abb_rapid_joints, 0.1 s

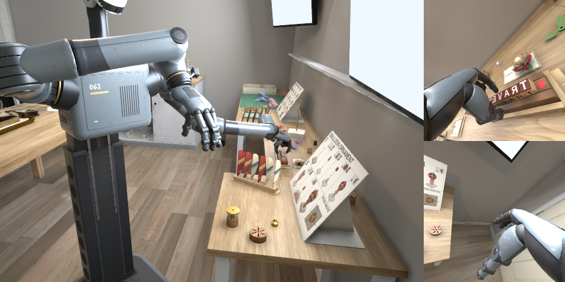R joints 96 47 -66 104 -111 89 -103, 504 38 383, 0 0 -100, 100 0 0, 96, tips 17 -13 122, 29 106 123, 6 107 125, -18 107 121. L joints -4 41 42 54 7 -41 12, 245 876 49, -19 25 -95, -52 -85 -12, 23, tips 17 -19 123, 26 -73 125, 6 -43 74, -13 -40 66. Torso joints 687. Base. Camera 1040 -440 632, -67 66 -34, 69 72 2
T_ROB_R: MoveAbsJ [95.6,46.5,-66.4,103.6,-110.8,89.2,-103.3], vmax, fine, tool0;
T_ROB_R: g_MoveTo 96.0;
T_ROB_R: Set_thumb [16.8,-12.7,121.9];
T_ROB_R: Set_index [29.1,106.0,123.5];
T_ROB_R: Set_middle [5.6,107.0,124.6];
T_ROB_R: Set_ring [-18.0,106.8,121.1];
T_ROB_L: MoveAbsJ [-3.8,41.5,42.1,53.8,7.2,-41.4,12.2], vmax, fine, tool0;
T_ROB_L: g_MoveTo 22.7;
T_ROB_L: Set_thumb [16.7,-19.1,123.1];
T_ROB_L: Set_index [25.9,-73.1,124.8];
T_ROB_L: Set_middle [5.6,-43.4,74.4];
T_ROB_L: Set_ring [-13.1,-40.3,66.4];
Set_torso [686.6];
Set_base [0.0,0.0,0.0];

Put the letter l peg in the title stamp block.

T_ROB_L: MoveAbsJ [-3.9,41.5,42.1,54.2,7.3,-41.7,12.2], vmax, fine, tool0;
T_ROB_L: g_MoveTo 22.6;
T_ROB_L: Set_thumb [16.5,-19.3,123.1];
T_ROB_L: Set_index [26.1,-73.2,124.8];
T_ROB_L: Set_middle [5.6,-43.4,74.5];
T_ROB_L: Set_ring [-13.3,-40.2,66.6];
Set_base [-0.3,0.0,0.0];
